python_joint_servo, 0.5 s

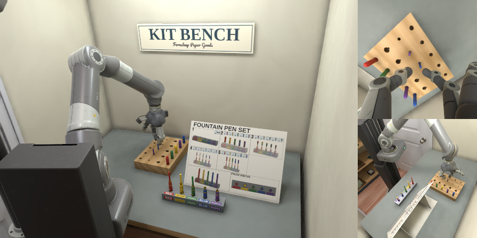R joints -15 45 -37 96 21 59 -84, 643 -110 120, 5 3 -100, 87 50 6, 24, tips 0 -25 175, 30 122 159, 0 23 178, -30 124 157. Torso joints 799. Base. Camera -603 -365 875, 89 10 -45, 8 -100 -6
arm.servo_j([-0.258, 0.779, -0.645, 1.667, 0.372, 1.023, -1.458])
arm.gripper.move(0.024)
arm.move_thumb(0.000, -0.025, 0.175)
arm.move_index(0.030, 0.122, 0.159)
arm.move_middle(0.000, 0.023, 0.178)
arm.move_ring(-0.030, 0.124, 0.157)
torso.move(0.799)
base.move(0.000, 0.000, 0.000)

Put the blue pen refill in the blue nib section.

arm.servo_j([-0.254, 0.802, -0.632, 1.638, 0.386, 1.016, -1.447])
arm.move_index(0.030, 0.125, 0.156)
arm.move_middle(0.000, 0.022, 0.178)
